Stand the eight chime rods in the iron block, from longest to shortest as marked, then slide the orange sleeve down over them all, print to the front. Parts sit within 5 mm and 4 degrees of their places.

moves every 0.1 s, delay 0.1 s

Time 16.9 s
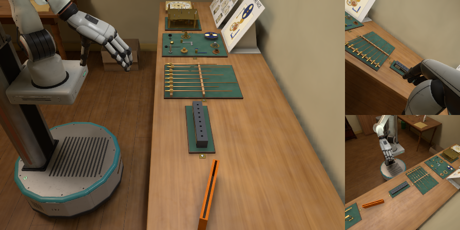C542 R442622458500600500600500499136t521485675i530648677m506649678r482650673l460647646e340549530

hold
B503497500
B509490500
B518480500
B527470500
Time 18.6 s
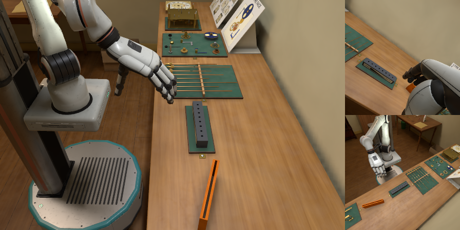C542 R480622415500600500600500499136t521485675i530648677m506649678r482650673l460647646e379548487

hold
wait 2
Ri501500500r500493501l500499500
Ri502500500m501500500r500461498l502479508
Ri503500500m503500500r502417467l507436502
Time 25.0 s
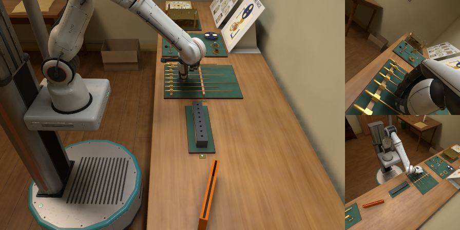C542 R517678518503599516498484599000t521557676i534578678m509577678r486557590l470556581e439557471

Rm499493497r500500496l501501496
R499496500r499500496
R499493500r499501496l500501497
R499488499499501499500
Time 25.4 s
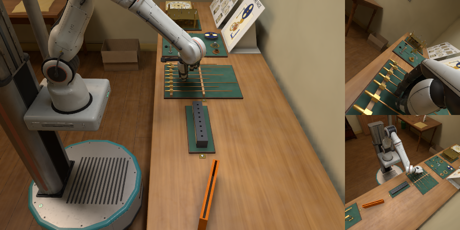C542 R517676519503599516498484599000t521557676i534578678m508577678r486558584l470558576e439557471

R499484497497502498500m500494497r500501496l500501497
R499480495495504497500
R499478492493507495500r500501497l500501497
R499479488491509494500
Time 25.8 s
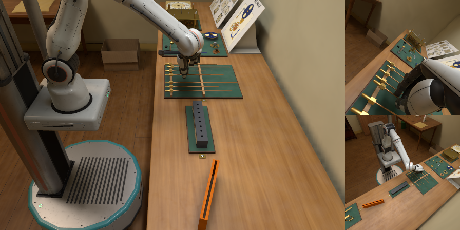C542 R517669516508599509504491599000t521557676i534578678m509577678r486558581l469559574e429552471

R500481485490511493500r499502498
R501482482489511492500
R502482480488511491500
R503484477488511491500
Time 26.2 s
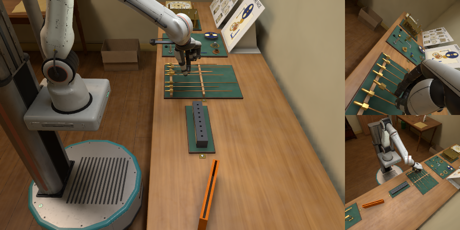C542 R519661507520597488523507597000t521557676i534578678m509577678r485560580l469559572e414547471

R504485474488512492500
R504485473488512492500
R505486471488511492500
R506487469488511491500
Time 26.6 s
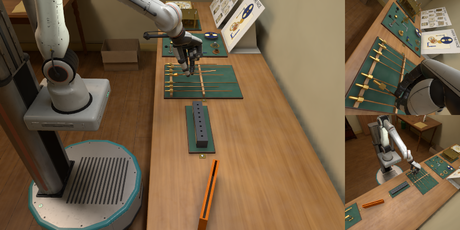C542 R521655495527592471539517591000t521557676i534578678m509577678r485560580l469559572e403546470

R507488467488511491500
R507488467488511492500
R507490466487512492500
R507491467487511492500
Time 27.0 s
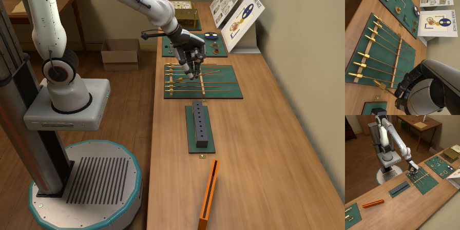C542 R525650478530580449559527577000t522557676i534578678m509577678r485560580l469559572e397545469

R507492467488510492500
R507493467488510492500
R507494467488511493500
R508494467488511493500
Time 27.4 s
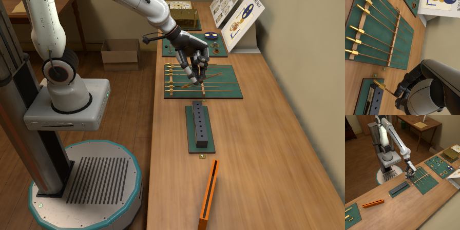C542 R528647465529570435571530564000t522557676i534578678m509577678r485560580l469559572e397545469

R507495467488511492500
R507497466487511492500
R507498466486511492500
R507498467487511492500
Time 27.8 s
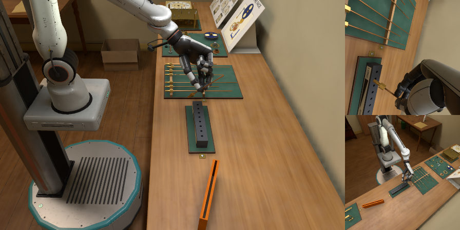C542 R531644448523553418585530543000t522557676i534578678m509577678r485560580l469559572e401545470

R506499468487512491500
R505500469486512491500
R505501471486511492500
R504502472487511492500
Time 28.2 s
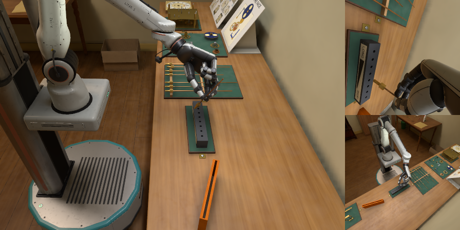C542 R533644436514538408593526525000t522557676i534578678m509577678r485560580l469559572e412547471

R503503474487512492500
R502504476486512492500
R502505479486512492500
R500507482487512492500i498493497r500502499
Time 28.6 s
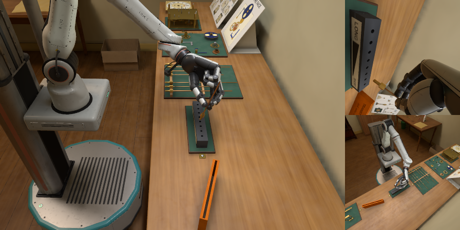C542 R534644425500520402599517504000t522557676i534578678m509577678r485560580l469559572e426551474

R499507485487511492500
R497508487487511492500
R497507490489510493500
R497506494491507495500
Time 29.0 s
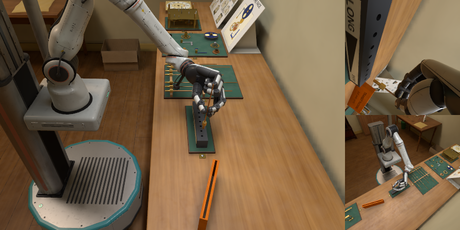C542 R533647420486506401599504486000t521557676i533577677m509577678r486561579l469559572e441559476

R497504496493505497500
R498502497496503499500
hold
hold
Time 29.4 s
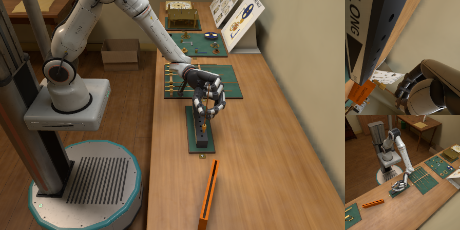C542 R532648419481500402598501481000t521557676i533577677m509577678r486561579l469559572e446563477

hold
R498502500499500500500
R497505500
R497507499499500501500
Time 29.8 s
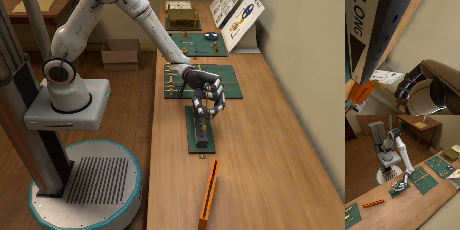C542 R531649419481499402598501481000t521557676i533577677m509577678r486561579l469559572e447563478

R497506499499500501500
hold
hold
R499499500
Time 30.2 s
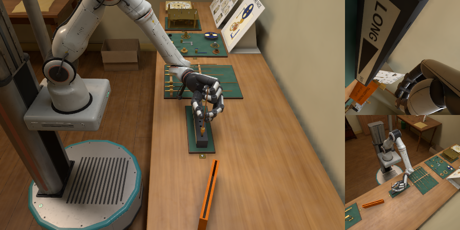C542 R531651419481498402598501481000t521557676i533577677m509577678r486561579l469559572e449564478

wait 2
R500500500
R500501500
R499501500
R499501500
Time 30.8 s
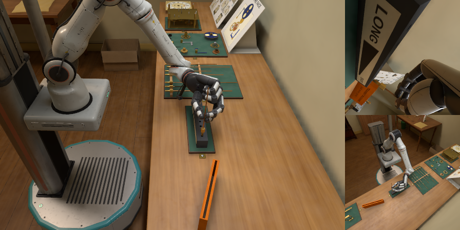C542 R531651419481498402598501481000t521557676i533577677m509577678r486561579l469559572e449565478

R499501500
R499502499
R499502499
R499502499
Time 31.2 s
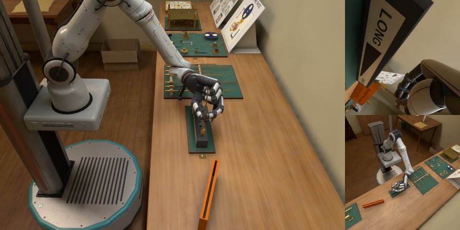C542 R531653419481498402598501481000t521557676i533577677m509577678r486561579l469559572e450565478

R499503500
R499504500
R499505500
R499505499
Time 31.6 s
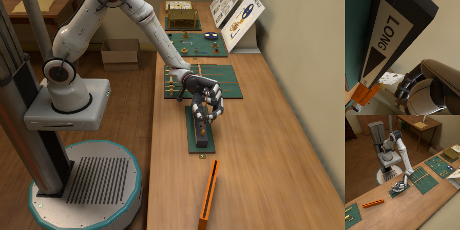C542 R531655419481498402598501481000t521557676i533577677m509577678r486561579l469559572e451566478

R499504499
R499504500
R499504500
R499503500
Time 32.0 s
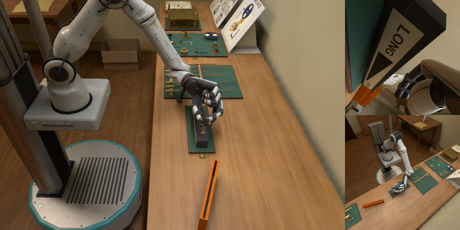C542 R531657419481498402598501481000t521557676i533577677m509577678r486561579l469559572e453568479

R499501499
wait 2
R499500500t500506498i500497499m500497499
Rt500501500i500499500m500499500
Rt500499500i500501500m500501500
Rt500499500i500502500m500502500
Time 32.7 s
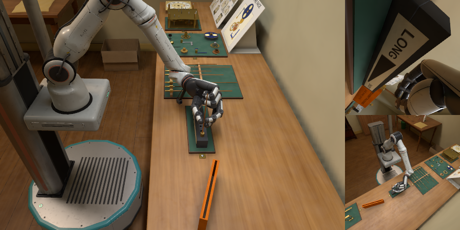C542 R531657419481498402598501481002t521555676i533579678m509578678r486561579l469559572e453568479

R499497502t500498500i500502500m500503500
R500494506t500501500i500499500m500499500
R501490512501499501500t500498500i500501500m500502500r500499502l500499502
R501488516502498502500
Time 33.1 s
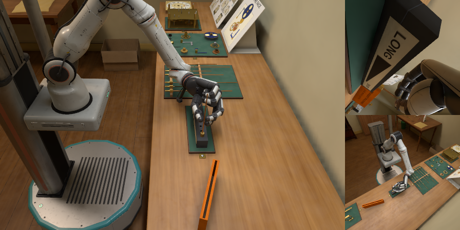C542 R532655422482499402598502482003t521555676i534579678m509579678r486561580l469559573e451567480

R500487520505496503500r500497508l501497507
R500488522507493505500t500498500r500498505l501499504
R498489522510491507500r500496506l502497505
R496492522512490508500r500497505l501498504
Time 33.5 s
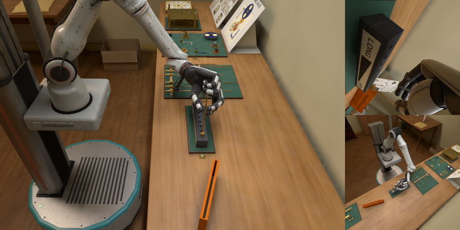C542 R532651431491507401599511492008t521552676i534581678m509581678r486557587l469556579e441559481

R495492525513489508500
R495494528513488509500r500500503l500500502
R494494531513488509500r500501502l501501502
R493495533513489509500r500501502
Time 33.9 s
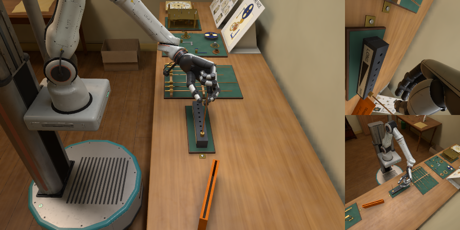C542 R531649446509526404596525515008t521552676i534581678m509581678r486556592l470555583e425551478

R493495535513489509500r500501502l500501502
R493496536513489508500
R493497538514488509500r500501501
R492498539514489509500i500501501
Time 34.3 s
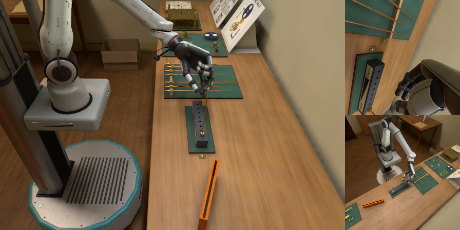C542 R529649463520544413587533537008t521552676i534581678m509581678r486557594l470556585e411547475

R492498540514489509500
R492499542514488509500
R493500541513489509500
R493501541513489509500
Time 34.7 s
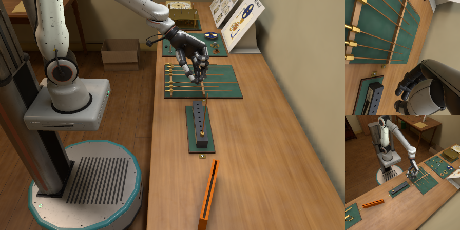C542 R526650479527559424576535555008t521551676i534582679m509581678r486557594l470556585e404546473

R492502541513489510500
R492503540514489510500
R493504539514489509500
R493505537514489509500
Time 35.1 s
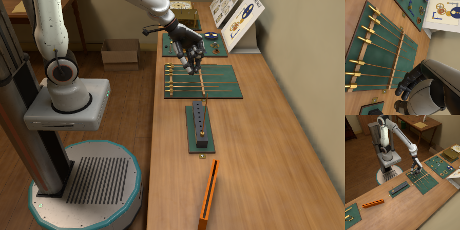C542 R523653501530577444558533575009t521551676i534582679m509581678r486557594l470556585e403546472

R493506536513489510500
R494507534513489510500
R495509532514488510500
R495510530514488510500
